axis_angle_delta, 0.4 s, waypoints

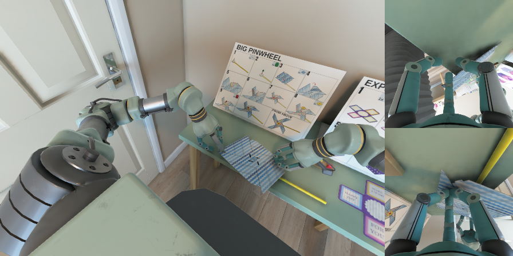R 547 20 24, -3 47 -88, -88 40 24, 0, tips 0 -7 146, 6 4 146, -6 5 147. L 444 228 33, 15 -49 -86, 99 13 9, 31, tips 0 24 147, 20 -12 146, -21 -12 146. Base. Camera 86 52 579, 51 43 -75, 64 -77 0

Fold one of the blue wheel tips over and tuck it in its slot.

right position: 0.0 0.0 -0.4; rotation: -0.62 0.49 0.62 0.6; thumb: 0.0 0.3 -0.2; index: -0.3 -0.2 -0.1; middle: 0.5 -0.2 -0.3
left position: 0.6 -0.6 0.8; rotation: 0.77 0.60 -0.23 6.3; gripper: 3.2; thumb: 0.0 0.0 0.0; index: 0.1 -0.1 0.0; middle: 0.0 0.0 0.0
base: 0.0 0.0 0.0
